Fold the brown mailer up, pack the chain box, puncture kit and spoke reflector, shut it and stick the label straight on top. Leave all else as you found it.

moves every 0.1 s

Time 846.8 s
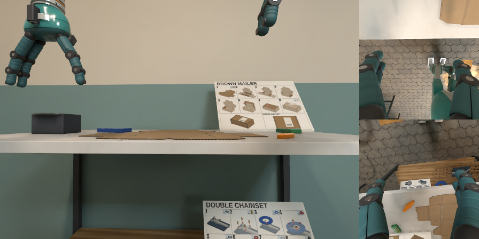C500 R545467305500600499401500510126t500425646i512574647m488574647e610432276 L429476342500600500599500489126t500575645i512426647m488426647e382440287 E506499

hold
R500498500 L500498500
R500495499e500501504 L500494500e500500502
R500490499e499500507 L500490499e500498503
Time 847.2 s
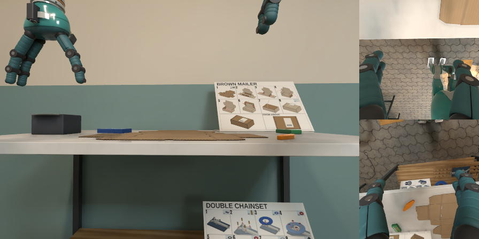C500 R545466305500600499400500510126t500425646i512574647m488574647e610432276 L429476342500600500599500489126t500575645i512426647m488426647e382441287 E506499

R500486500e499496506 L500486499e500493502
R500482500e498491505 L500482500e501488502
R500477500501500500500e497487504 L500477500501500500500e502484501
R500474500e496486504 L500474500e502484502
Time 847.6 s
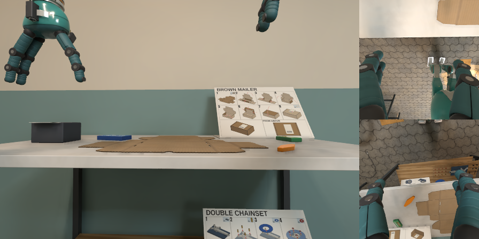C500 R545465304500600500400500510126t500425646i512574647m488574647e609437278 L429475341500600501599500489126t500575645i512426647m488426647e382445288 E506499

R500474500e496485504 L500473500e503484503
R500476500e496483502 L500475500e503482502
R500480500e497484501 L500480500e502482500
R500480499e498484501 L500481500e502483500
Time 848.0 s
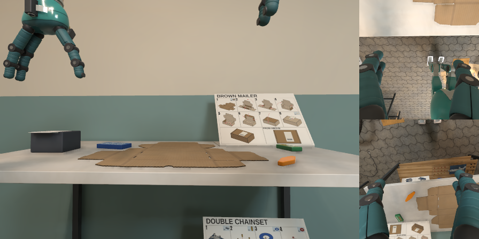C500 R545463304500600500400500510126t500425646i512574647m488574647e607439279 L429473341500600501599500489126t500575645i512426647m488426647e384446288 E506499

R500479500e498483500 L500479500e502482500
R500480500e498483500 L500479500e502482500
R500479500e497483500 L500479500e502482500
R500481500e498483500 L500481500e501483500
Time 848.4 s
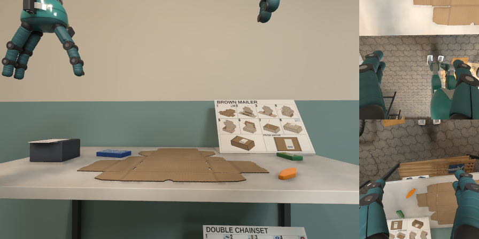C500 R545463303500600500400500510126t500425646i512574647m488574647e606440278 L429472340500600501599500489126t500575645i512426647m488426647e384447287 E506499

R500480500e498482499 L500480500e501482499
R500479500e498481499 L500479500e501481499
R500478499e498480498 L500478499e502480499
R500477499501500500500e498478497 L500477499501500500500e502479498
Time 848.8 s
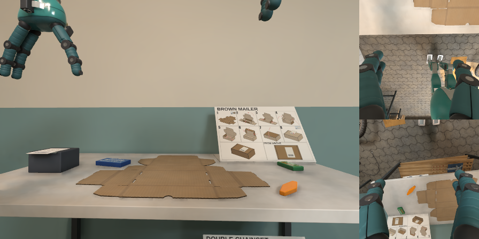C500 R545463302500600500400499510126t500425646i512574647m488574647e606441276 L428472339500600501599500489126t500575645i512426647m488426647e385448286 E506499

R500478499e498478496 L500478500e502479498
R500479499e498478496 L500478500e502479498
R500479500e498478496 L500478500e502478497
R500477500e498476494 L499477499e503476496
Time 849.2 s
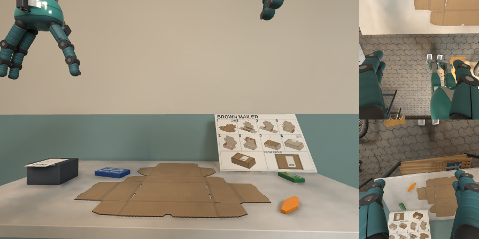C500 R544464300500600501400499510126t500425646i512574647m488574647e605443273 L428473337500600502599500489126t500575645i512426647m488426647e386449284 E506499

R500479499e498478494 L500479499e503478496
R500480499e497479494 L500479499e503479496
R500480500e497480494 L500480500e503479496
R500481500e497481493 L500482500e503479495
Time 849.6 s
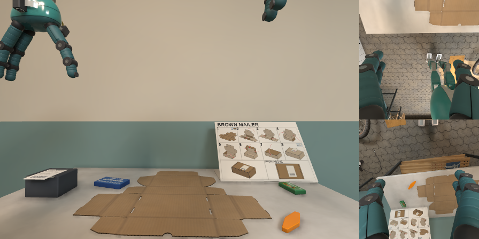C500 R544465299500600501400499510126t500425646i512574647m488574647e604442269 L428474336500600502599500489126t500575645i512426647m488426647e387449281 E506499

R500483500e497481492 L500483500e504481494
R500484500e496482492 L500484500e506481495
R500485501e495484491 L500486501e507481494
R500490502499500500500e495485489 L500491502e508483493
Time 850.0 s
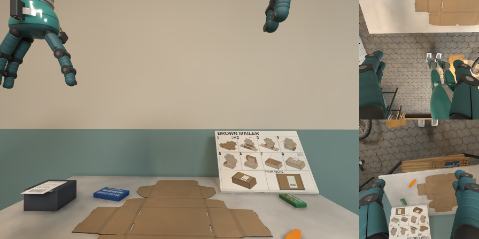C500 R544470298499600501400499510126t500425646i512574647m488574647e602448265 L428479335500600502599500489126t500575645i512426647m488426647e389453277 E506499

R500496502e496490492 L500497502499500501500e507491496
R501503503499500500500e498499498 L500504502
L500506502
hold
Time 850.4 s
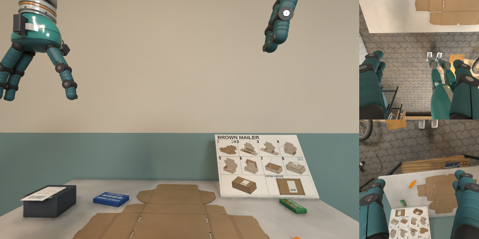C500 R544475299499600499400500510126t500425646i512574647m488574647e601450263 L428485336499600500599501489126t500575645i512426647m488426647e392455277 E506499

hold
L500497498500500500500
E500501
E500516
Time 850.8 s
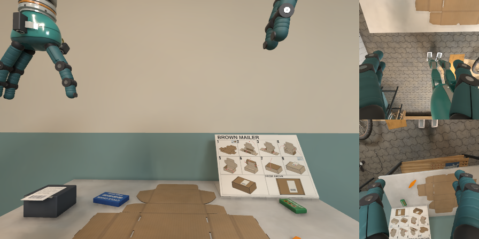C500 R544474299499600499400499510126t500425646i512574647m488574647e601450263 L428484335499600500599501489126t500575645i512426647m488426647e392455277 E506499

E500544
E500578
E500605
E500617
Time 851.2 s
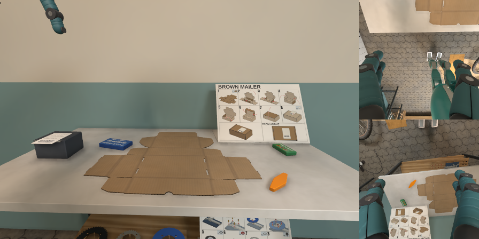C519 R544467298499600499400499510126t500425646i512574647m488574647e601442262 L428476334499600500599501489126t500575645i512426647m488426647e392447276 E506518

E500611
E500586
E500551
hold
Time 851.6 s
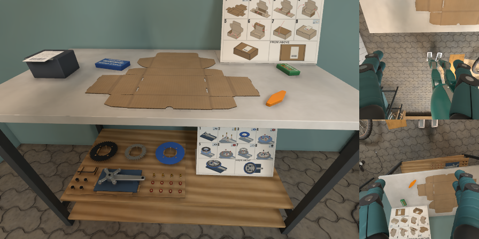C539 R544458299499600499400499510126t500425646i512574647m488574647e601434263 L428468336499600500599501489126t500575645i512426647m488426647e392439277 E506538

hold
hold
hold
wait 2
L500499500 B502501500
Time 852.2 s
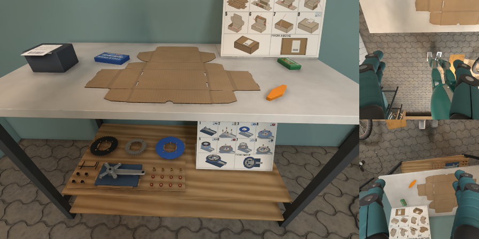C540 R544458299499600500400499510126t500425646i512574647m488574647e601433263 L428468336499600500599501489126t500575645i512426647m488426647e392439277 E506539

B510505502
R499500501 B522512506
B535520509
B545525512
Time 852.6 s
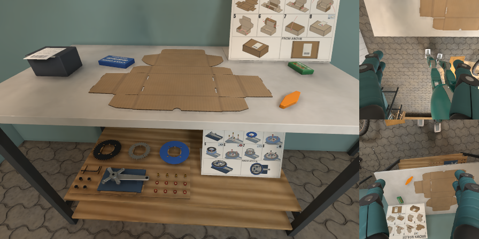C539 R544458299499600500400499510126t500425646i512574647m488574647e600434264 L428467336499600501599501489126t500575645i512426647m488426647e391439278 E506539

B550528513
B548527512
B542523510
B532517508
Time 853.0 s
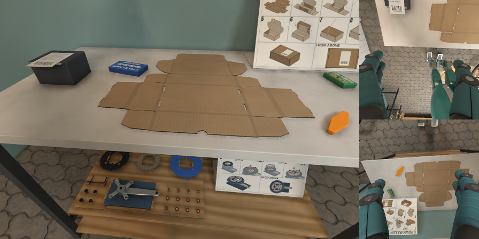C540 R544458300500600499400500510126t500425646i512574647m488574647e602433261 L428468336499600500599501489126t500575645i512426647m488426647e393438275 E506539

R502499496500500500500 B519511505
hold
hold
hold
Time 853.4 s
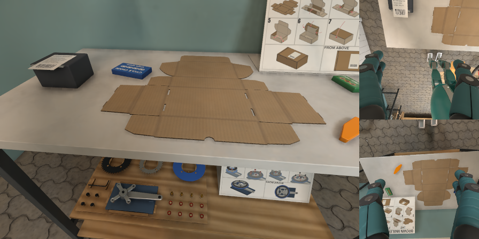C540 R544458299500600499400500510126t500425646i512574647m488574647e600433264 L428468336499600500599501489126t500575645i512426647m488426647e392439278 E506539

hold
hold
hold
hold
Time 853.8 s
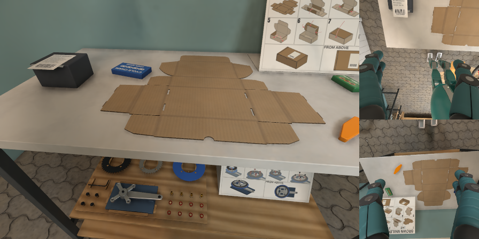C540 R544458300500600499400500510126t500425646i512574647m488574647e601433263 L428468336499600500599501489126t500575645i512426647m488426647e392438277 E506539

hold
hold
hold
E495500
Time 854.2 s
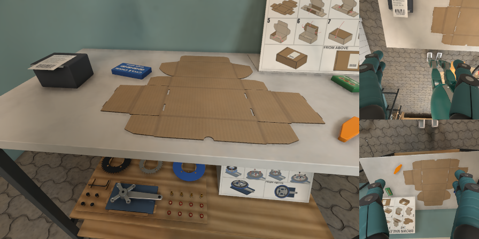C540 R544458299500600499400500510126t500425646i512574647m488574647e601433264 L428468336499600500599501489126t500575645i512426647m488426647e392438277 E506539

E477500
E454500
E443500
E453500
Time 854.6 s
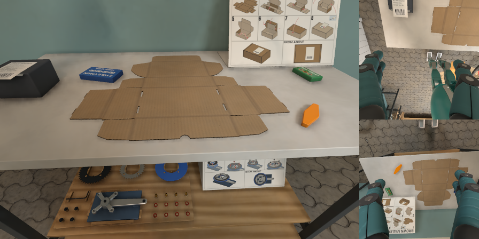C540 R534458305500600499400500495126t500425646i512574647m488574647e594433278 L413468325499600500600501503126t500575645i512426647m488426647e386438261 E497539

hold
hold
hold
hold
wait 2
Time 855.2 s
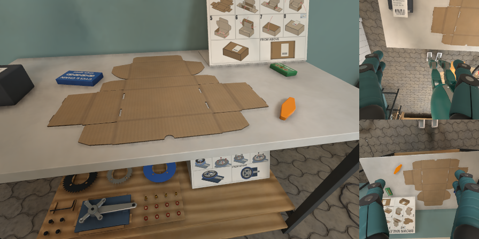C540 R526458308500600499401500486126t500425646i512574647m488574647e589433287 L404468316499600500599501513126t500575645i512426647m488426647e383438250 E492539

hold
Lt500503499i500497499m500497499
Lt500511494i500489495m500489495
Lt500519487i500480488m500480488
Lt500522482i500477484m500477484
Lt500517486i500482487m500482487
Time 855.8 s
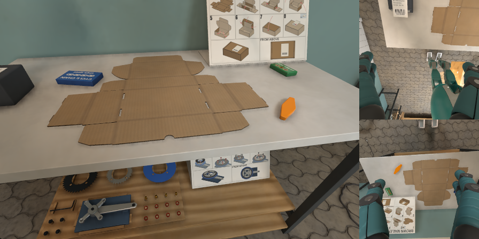C540 R526458308500600499401500486126t500425646i512574647m488574647e589433287 L404468316499600500599501513126t500589637i512412639m488412639e383438250 E492539

hold
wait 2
Li500499499m500499499
Rt500497499i500503499m500503499
Rt500489493i500511494m500511494
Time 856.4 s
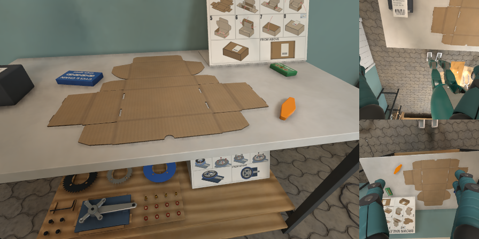C540 R526458308500600499401500486126t500425646i512574647m488574647e589433287 L404468316499600500599501513126t500602626i512398629m488398629e383438250 E492539

Rt500480487i500521488m500521488
Rt500478483i500524484m500524484
Rt500483486i500518487m500518487
Ri500510492m500510492
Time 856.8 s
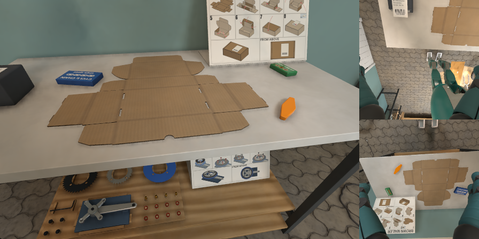C540 R526458308500600499401500486126t500402629i512598632m488598632e589433287 L404468316499600500599501513126t500602626i512398628m488398628e383438250 E492539

hold
hold
hold
L501500500
L503502501500500499500
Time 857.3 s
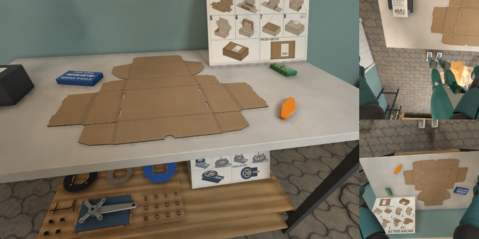C540 R526458308500600499401500486126t500398626i512602629m488602629e589433287 L404468316499600500599501513126t500602626i512397628m488397628e383438250 E492539

L507504503501499497500
L511507506502498495500
L515510507502497493500
L519512509502497491500e500505502
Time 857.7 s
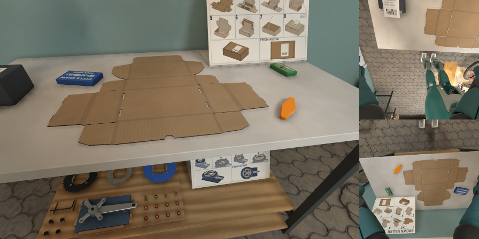C540 R526458308500600499401500486126t500398626i512602629m488602629e589433287 L409471318506600502599494516126t500602626i512397628m488397628e383440251 E492539

L524514510502496489500e500505502
L529515511502494487500e499508502
L533517511502492485500e498511503
L537516511501491482500e498512502
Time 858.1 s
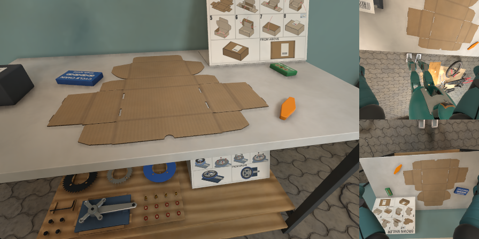C540 R526458308500600499401500486126t500398626i512602629m488602629e589433287 L424478323527596506593472525126t500602626i512397628m488397628e383444252 E492539

L540514511500489480500e498513502
L543513510498487478500e498514502
L545513510496486475500e498517503
L545508511494484473500e498517502
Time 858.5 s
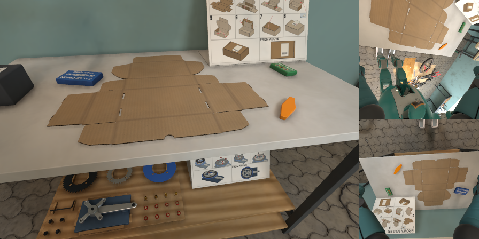C540 R526458308500600499401500486126t500398626i512602629m488602629e589433287 L441482327552585510576449541126t500602626i512397628m488397628e382450254 E492539

L545506511491481472500e498519502
L543503511488479470500e498520501
L540500513486478469500e498521500
L535499515482476468500e498522500
